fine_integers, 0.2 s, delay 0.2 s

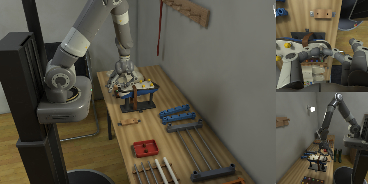R 340 315 194, 0 0 -100, -99 -16 0, 9, tips 0 -19 159, 30 94 176, 0 13 161, -30 95 176. Base. Camera 305 -910 937, 8 84 -54, 100 -8 2
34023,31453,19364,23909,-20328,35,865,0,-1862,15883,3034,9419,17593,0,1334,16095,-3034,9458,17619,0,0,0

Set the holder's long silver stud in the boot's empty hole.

34022,31504,18628,23934,-20325,43,0,0,-569,15074,3034,9512,17566,0,-668,14797,-3034,9442,17625,-8,0,5
